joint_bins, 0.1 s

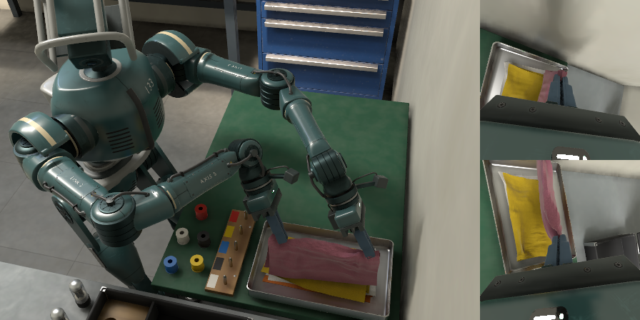R joints 95 9 -92 87 59 -91 46, 563 -2 140, 57 -15 -81, 39 -82 43, 2. L joints 92 11 -90 49 -109 58 -105, 737 78 141, 62 -11 -78, 38 -82 42, 3. Torso joints 326. Base. Camera 967 -572 1076, -47 53 -70, 78 62 -6

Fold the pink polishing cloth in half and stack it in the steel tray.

129 131 129 128 128 128 125 0 129 123 129 121 129 128 125 1 128 128 128 128
